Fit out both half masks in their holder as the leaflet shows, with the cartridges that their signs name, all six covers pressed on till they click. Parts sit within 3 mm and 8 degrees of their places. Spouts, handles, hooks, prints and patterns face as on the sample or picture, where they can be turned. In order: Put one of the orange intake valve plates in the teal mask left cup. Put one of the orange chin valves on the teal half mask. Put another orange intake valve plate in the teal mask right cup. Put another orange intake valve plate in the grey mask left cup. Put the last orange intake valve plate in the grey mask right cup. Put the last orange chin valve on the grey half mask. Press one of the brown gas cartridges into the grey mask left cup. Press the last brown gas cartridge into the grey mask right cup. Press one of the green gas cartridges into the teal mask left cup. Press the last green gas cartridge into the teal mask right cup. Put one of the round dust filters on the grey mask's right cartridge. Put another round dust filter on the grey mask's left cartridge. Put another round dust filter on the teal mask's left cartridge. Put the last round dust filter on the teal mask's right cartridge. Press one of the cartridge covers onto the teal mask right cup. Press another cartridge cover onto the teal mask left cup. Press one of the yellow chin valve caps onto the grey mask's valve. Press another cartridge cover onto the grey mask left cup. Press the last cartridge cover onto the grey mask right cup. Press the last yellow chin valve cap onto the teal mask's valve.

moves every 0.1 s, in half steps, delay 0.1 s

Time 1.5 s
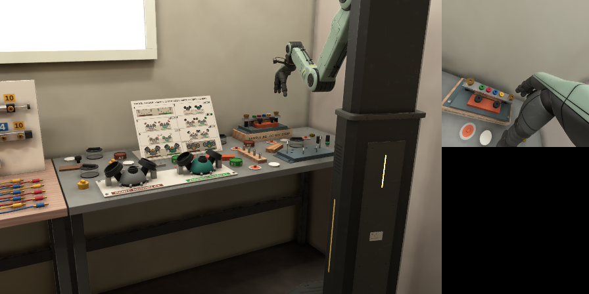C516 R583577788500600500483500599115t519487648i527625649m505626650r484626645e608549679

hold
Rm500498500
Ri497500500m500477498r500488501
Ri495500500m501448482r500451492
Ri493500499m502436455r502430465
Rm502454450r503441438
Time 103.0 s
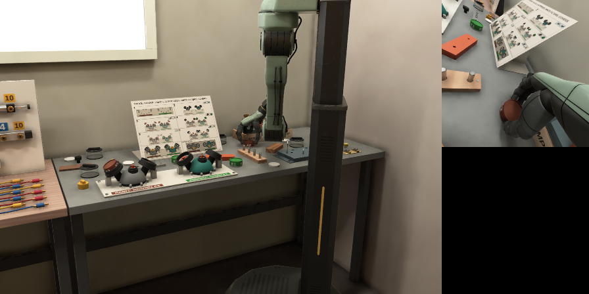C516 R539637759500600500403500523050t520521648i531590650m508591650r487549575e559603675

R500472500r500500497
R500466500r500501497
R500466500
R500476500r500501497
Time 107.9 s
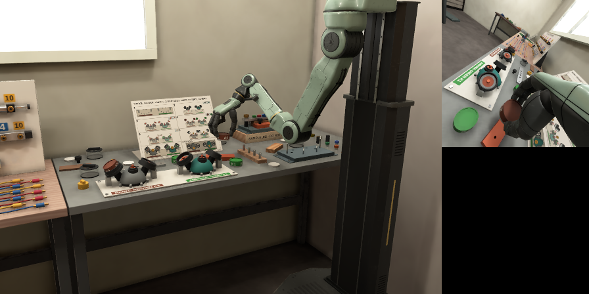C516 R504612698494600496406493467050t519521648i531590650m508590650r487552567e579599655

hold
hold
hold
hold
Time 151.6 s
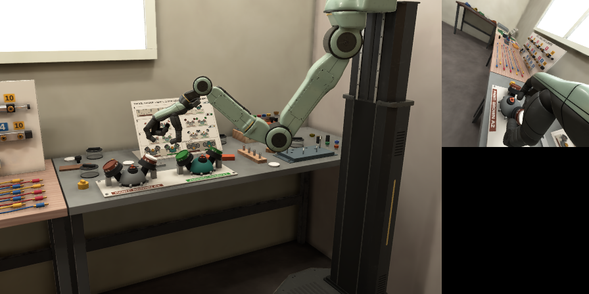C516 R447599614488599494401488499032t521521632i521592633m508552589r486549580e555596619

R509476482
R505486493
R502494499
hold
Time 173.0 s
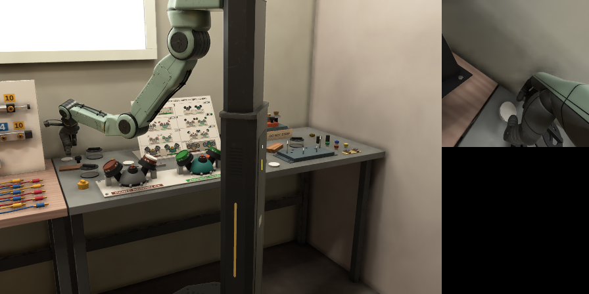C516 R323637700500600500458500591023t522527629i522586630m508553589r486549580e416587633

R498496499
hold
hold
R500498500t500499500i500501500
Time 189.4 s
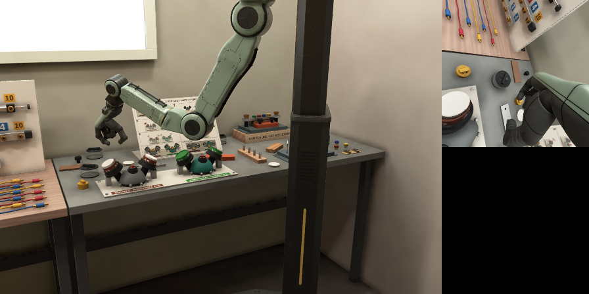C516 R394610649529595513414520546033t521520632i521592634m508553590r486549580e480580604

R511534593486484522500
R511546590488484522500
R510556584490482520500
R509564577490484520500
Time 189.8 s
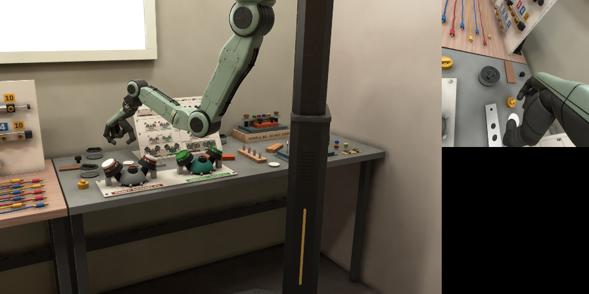C516 R395617670512599506406509532033t521520632i521592634m508553590r486549580e486580614

R506566565494490516500
R507564549498494509500
R503552527499496504500
R499536513
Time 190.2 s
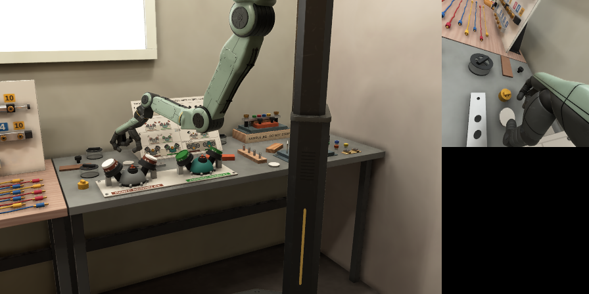C516 R397631685501600500403501523033t521520632i521592634m508553590r486549580e488578622

R500518503
hold
hold
hold
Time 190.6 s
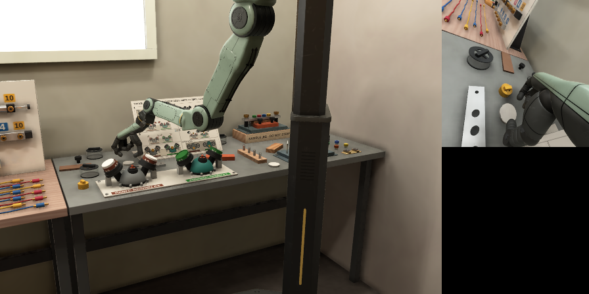C516 R397636687500600500403500522033t521520632i521592634m508553590r486549580e488578624

R497512497
R497524497
R500530497
R499530499
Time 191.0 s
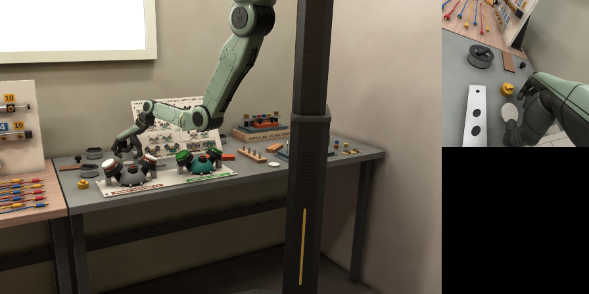C516 R396639686500600500403500522033t521520632i521592634m508553590r486549580e488578624

R500524500
R500516500
hold
hold
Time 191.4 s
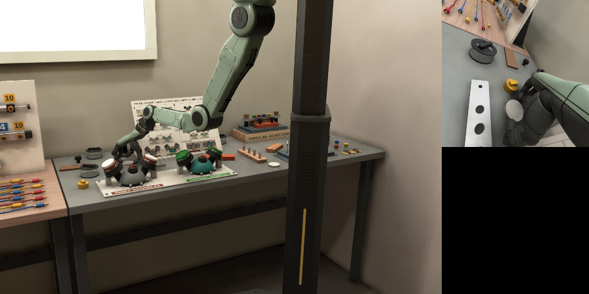C516 R396644686500600500403500522033t521520632i521592634m508553590r486549580e488578624

Rt500502497i500498497
R500502500t501505496i501495496
Rt501505497i501495497
Ri501496499
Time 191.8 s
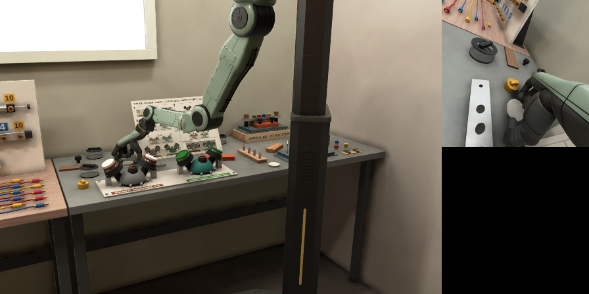C516 R396644686500600500403500522030t522522630i522590631m508553590r486549580e488578624

Rt499498502i500499500
Rt499501502i500497499m500500498r500500498
Rm500499496r500500496
Rt501504499i501496499
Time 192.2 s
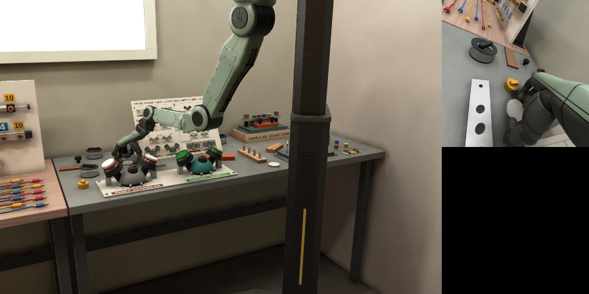C516 R396644686500600500403500522028t521523631i522587630m508553589r486549579e488578624

Rt501503498m500500496r500500496
Rm500500496r500500497
R500502500t500505497i500495499m500500496r500501497
Rm500500497r500501498
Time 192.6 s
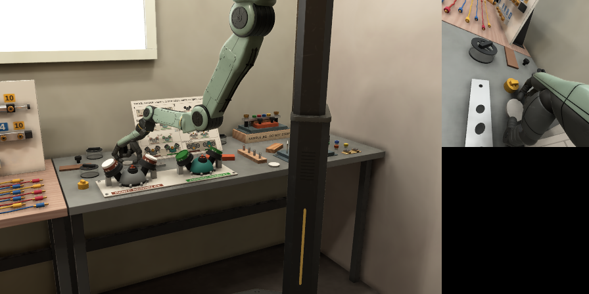C516 R396644686500600500403500522027t522524630i523587630m508552583r487549574e488578624

R500502500t500504498m500501498r500501498
R500504500
Rt500504499i501494499m500501498r500501498
R500504500t500505498i501493498m500500497r500501498
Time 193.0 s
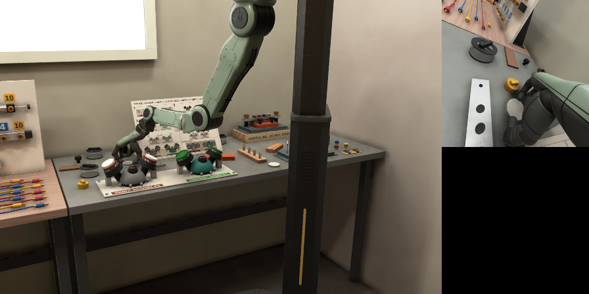C516 R396645686500600500403500522027t522525629i522587630m508553581r486550571e488577624

hold
Rm500500497r500501498
R501500499
R501494499
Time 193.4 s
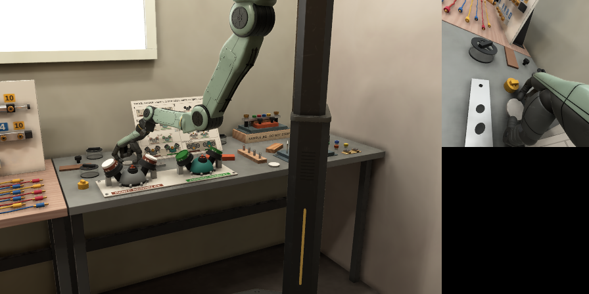C516 R396645686500600500403500522027t522525629i522587630m508553577r486551569e488577624

R500488500
R500480500
R500474500t500503500i500497500m500501499r500500499
R500472500t500501501i500499501m500501500
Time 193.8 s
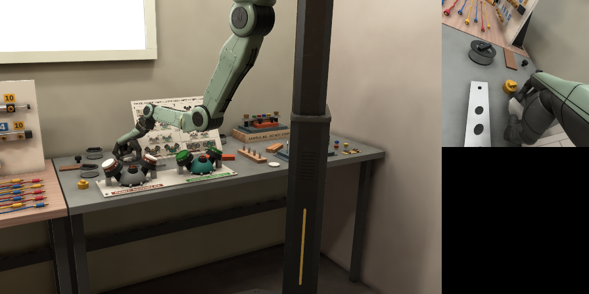C516 R396641686500600500403500522020t522528627i523582629m508554576r486552568e488578624

R500472500m500500502r500499501
R500480500t500501500m500499504r500499503
R500490500m500499505r500499504
R500494500m500499505r500499504
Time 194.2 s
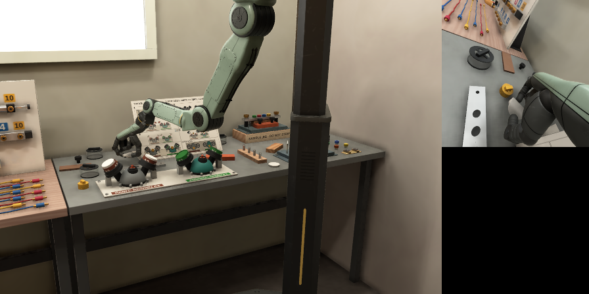C516 R396636686500600500403500522019t522529628i523582630m508553579r486551570e488578623

Rm500499504r500499504
Rm500500504r500499504
Rm500500503
Rt500499500i500503500m500500506r500499505
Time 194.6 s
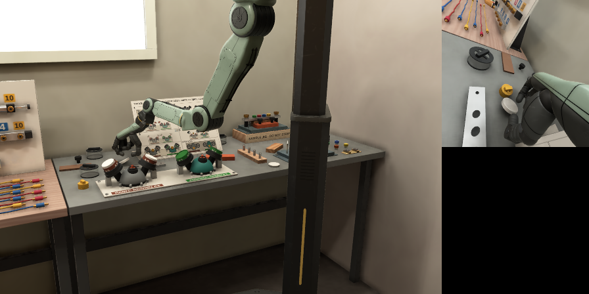C516 R396636686500600500403500522018t522530628i523581630m508553584r487549575e488578623

R504490496t500497501i499505501
R508486494
R507492495i500502500r500500501
hold
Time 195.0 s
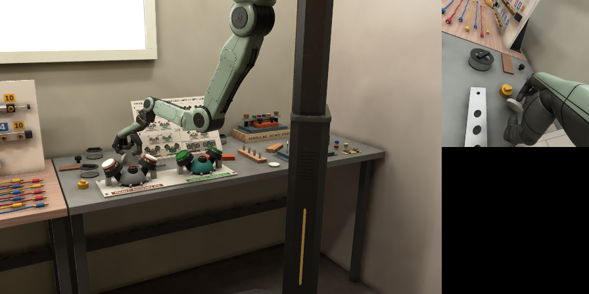C516 R397634685500600500403500522023t522527629i522586631m508552590r487548579e489579623

hold
hold
hold
hold
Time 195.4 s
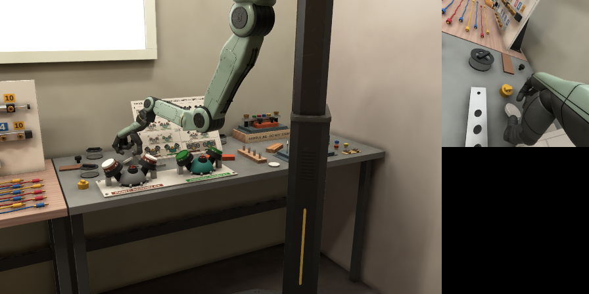C516 R398634685500600500403500522023t522527629i523586630m508552590r487548579e489579622

hold
hold
hold
hold
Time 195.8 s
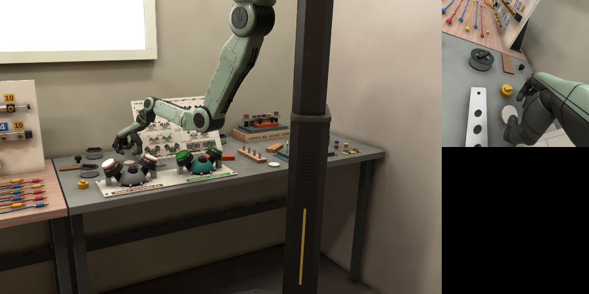C516 R398634685500600500403500522023t522527629i523586630m508552590r487548579e489579623

hold
hold
R500492500t500498500i500501500
R501486501t499495501i499505501
R499494507t499494504i499506504
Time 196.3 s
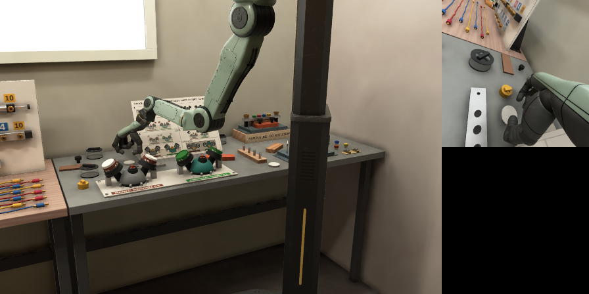C516 R398633685500600500403500522023t522527629i523586630m508552590r487548579e489579623

R499508510i499505503
R498518509i499502502
R499520504t500499500
R501512501
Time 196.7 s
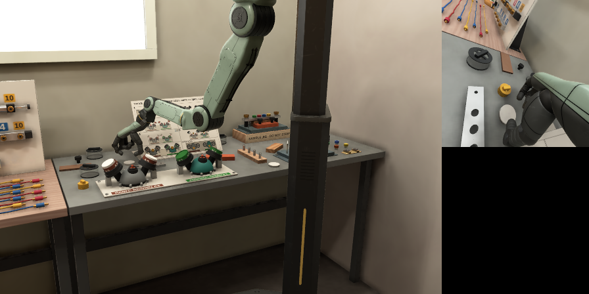C516 R397635687500600500403500522033t521521633i521592634m508552590r487548579e488578624

R501504499
hold
R500500500
R500502500
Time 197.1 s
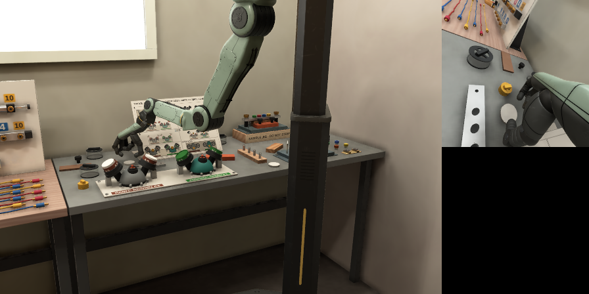C516 R397636687500600500403500522033t521520632i521592634m508552590r487548579e488578624

R499512501
R499522501
R500528500
R501530501
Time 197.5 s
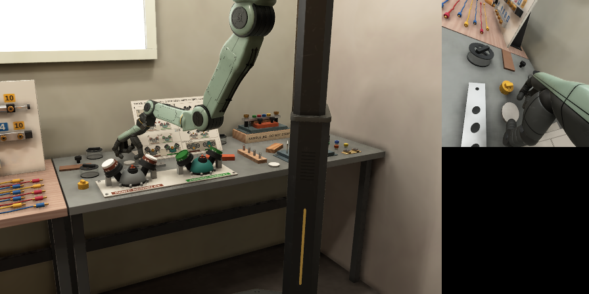C516 R397640687500600500403500522033t521520632i521592634m508552590r487548579e488578624

R500524500
R500516500
hold
hold
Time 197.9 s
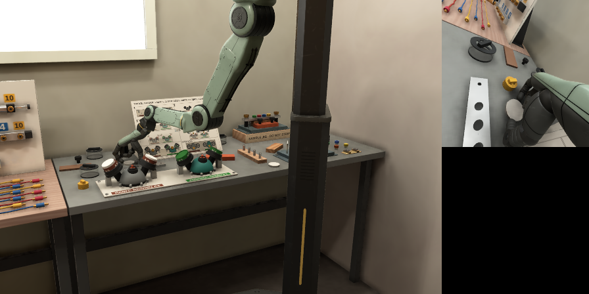C516 R397644687500600500403500522033t521520632i521592634m508552590r487548579e488577624

R500500500t501502496i501498497
Rt501505496i501495496
R500502500
Rt500504499i501496499
R500500500t499498502i500499500
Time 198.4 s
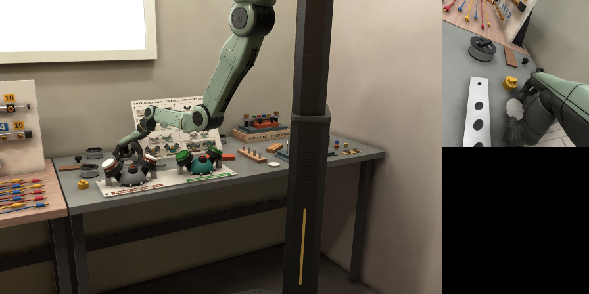C516 R397644687500600500403500522027t522524629i522588630m508552590r487548579e488577624

Rt499500502i500497499m500500498r500500498
Rt499502501i500496499m500499496r500500496
Rt501503499
Rt501505497i500495499m500500496r500500496
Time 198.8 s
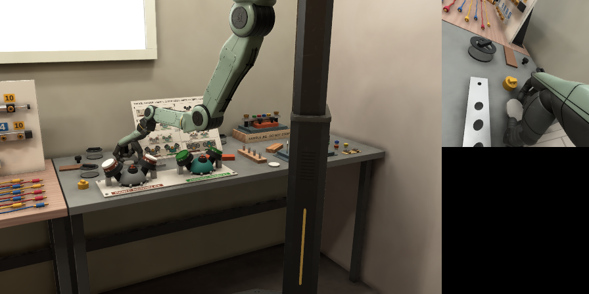C516 R397644687500600500403500522027t521523630i522587630m508552588r487548577e488577624

Rm500500496
R500502500r500501497
R500504500t500504499m500501497
Ri501494499m500501497r500501498
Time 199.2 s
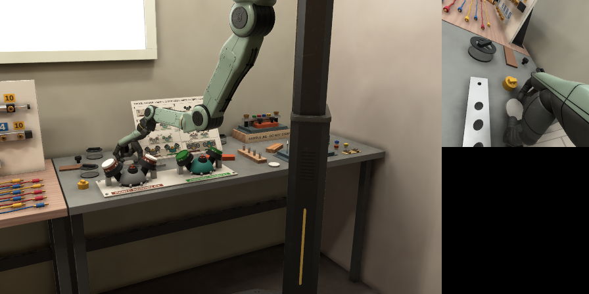C516 R397644688500600500403500522026t522525629i522587630m508552583r487549573e488577625

R500506500499500499500t500505499m500501497r500501497
Rm500500497
R500508500
Rm500501498r500501498
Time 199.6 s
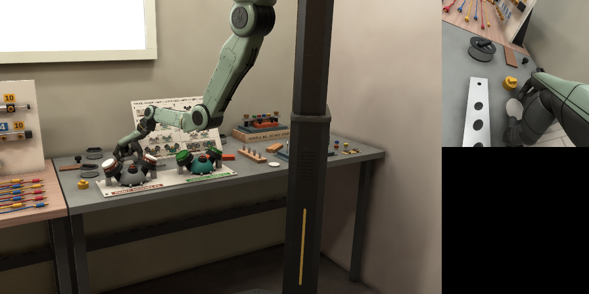C516 R397644688500600500403500522026t522525629i522587630m508553579r486550570e488577625

R500506500
R500502500
R500498500
R500492500
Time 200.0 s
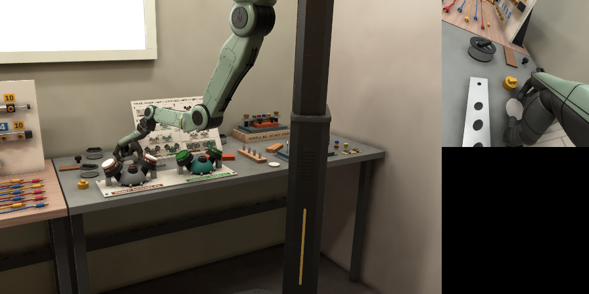C516 R397644688500600500403500522027t523525629i522587630m508554577r486551568e488577625

R501482499
R501474499
R500472500t500505499i500495499m500500499r500501499
R499472501t500499501i500504501m500499512r500497512
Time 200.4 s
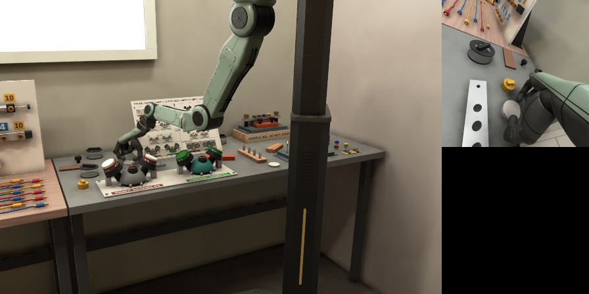C516 R397641687500600500403500522020t522528628i523582630m508554577r486551568e488578624

R499480501m500497511r500497512
R500488500m500499509
Rt500499500m500501503
Ri499500500
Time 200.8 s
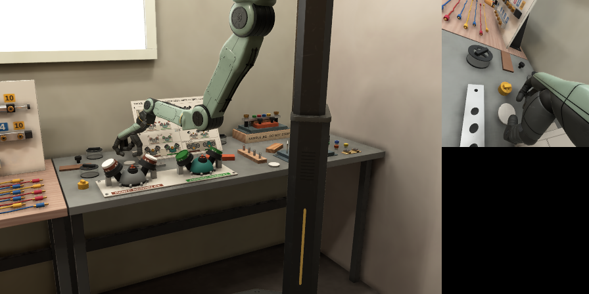C516 R397636688500600500403500522022t522528629i523585630m508551588r487548579e488578624

hold
hold
R499498499
hold
hold
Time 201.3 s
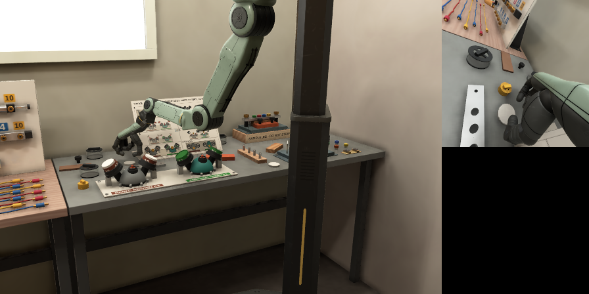C516 R397636687500600500403500522023t522528629i522586630m508553589r486548580e488578624

R501498499t500499500
R500496500t500496500i500504500
R500496500t499493504i499507504
R500496500
R500496500
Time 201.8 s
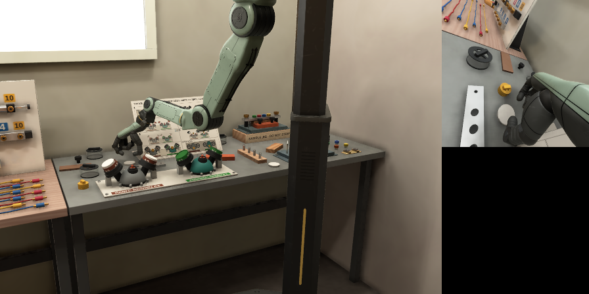C516 R397635687500600500403500522028t522524630i522589632m508553589r486548580e488578624

R500496500
R500496500
hold
hold
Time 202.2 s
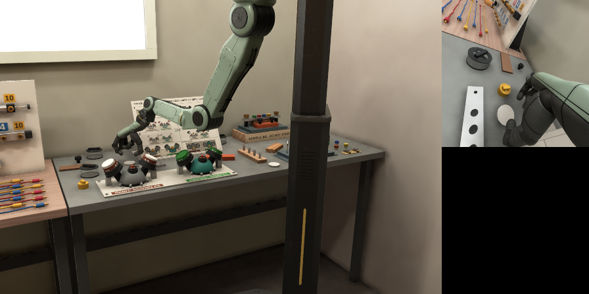C516 R397634687500600500403500522033t521520633i521592634m508553589r486548580e488578624

hold
R501494499
R500488497
R503494494501500501500
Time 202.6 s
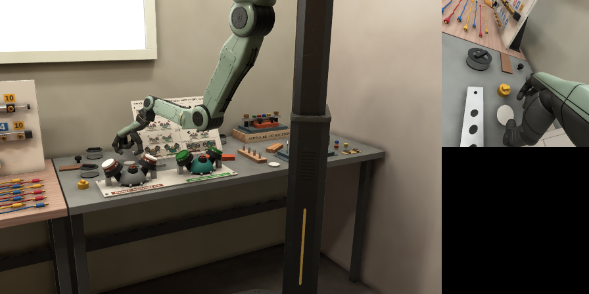C516 R397633687500600500403500522033t521520633i521592634m508553589r486548580e488578624

R504506493
R503516494
R500518497
R501512499
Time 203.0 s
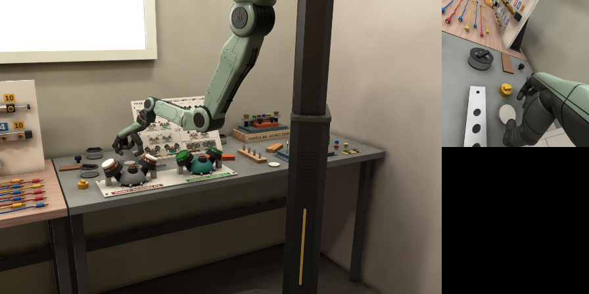C516 R398635686500600500403500522033t521520633i521592634m508553589r486548580e489579623

hold
hold
R500500500
R500502500
R499512501
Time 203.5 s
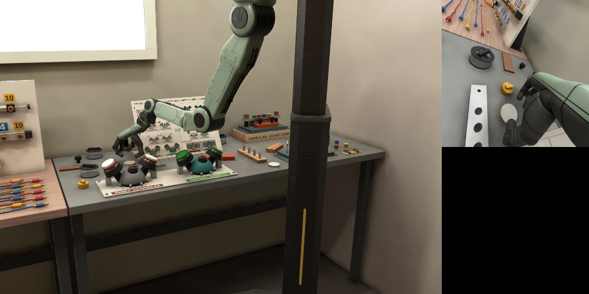C516 R398636686500600500403500522033t521520633i521592634m508553589r486548580e489579623

R499522501500502500500
R500528500
R500530500
R500524500
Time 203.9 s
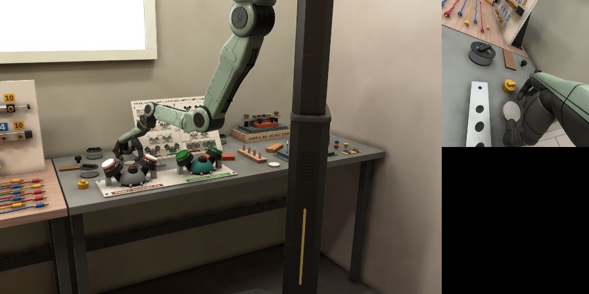C516 R398640686500600500403500523033t521520633i521592634m508553589r486548580e489579623

R500516500500500500500
hold
R500502500
Rt500502496i500498497
Rt501505496i501495496
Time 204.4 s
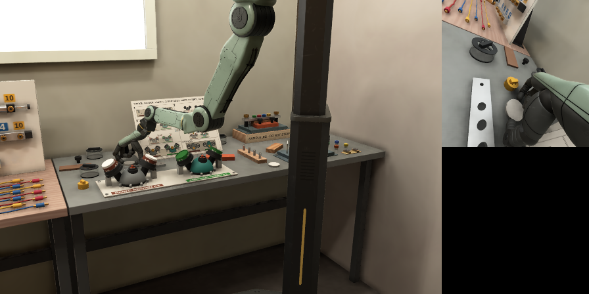C516 R398644686500600500403500523033t521520633i521592634m508553589r486548580e489578623

R500502500
Ri501496499
Rt499498502i500499500
Rt499500502i500497499m500500498r500500498
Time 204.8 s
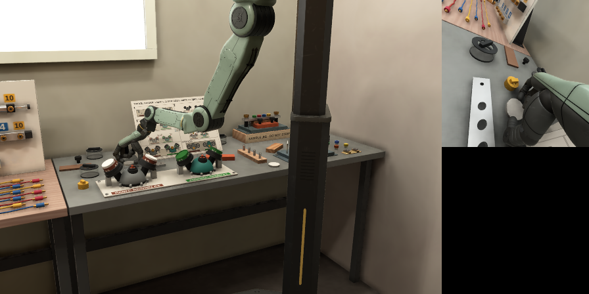C516 R398645686500600500403500523027t522524629i522588631m508553589r486548580e489578623

Rt499502501i500497499m500500496r500500496
Rt501503499i501496499
Rt501503498m500500496r500500496
Rt501503498m500500496r500500497
